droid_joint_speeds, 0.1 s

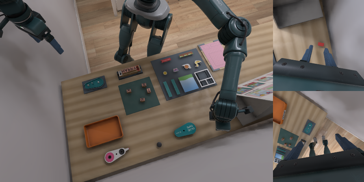R joints 93 12 -62 58 77 -115 44, 568 -103 1104, 0 0 -100, 0 -100 0, 110. L joints 61 65 -65 56 -120 86 102, 438 654 863, -14 34 -93, 93 38 0, 38. Torso joints 391. Base. Camera 707 397 1532, -30 -22 -93, -50 87 -4

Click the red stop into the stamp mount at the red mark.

[0.00, 0.00, 0.00, 0.00, 0.00, 0.00, 0.00, 0.00, -0.04, -0.06, -0.01, -0.09, -0.01, -0.06, 0.02, 0.65, 0.000, 0.000, 0.000, 0.00]
